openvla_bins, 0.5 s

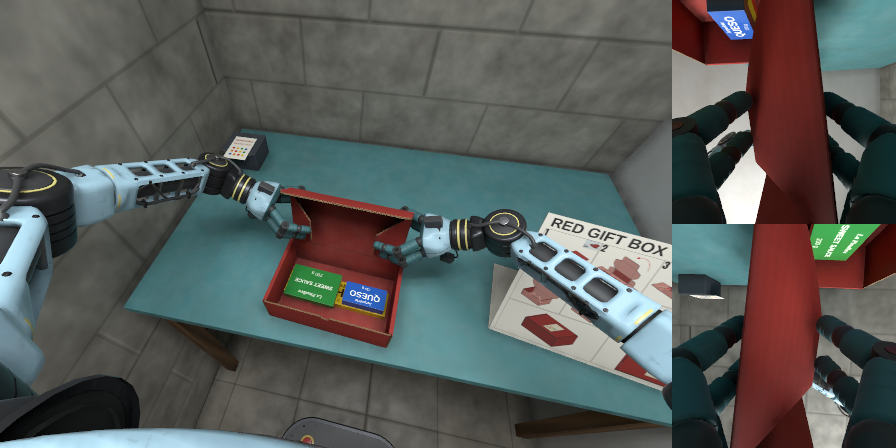R 106 28 633, -87 5 50, -27 79 -55, 48, tips 19 -32 131, 19 32 131, -19 34 131, -19 -33 131. L -64 -10 662, 88 43 20, 27 -79 55, 47, tips 19 32 131, 19 -31 131, -19 -34 131, -19 32 132. Base. Head 13 52. Camera 1512, 0 -61 -79

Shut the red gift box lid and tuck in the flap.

138 132 126 121 150 111 111 128 128 128 128 129 128 128 127 128 128 128 128 116 128 129 136 105 143 110 128 128 128 128 128 128 128 129 128 128 128 127 128 128 128 128 128
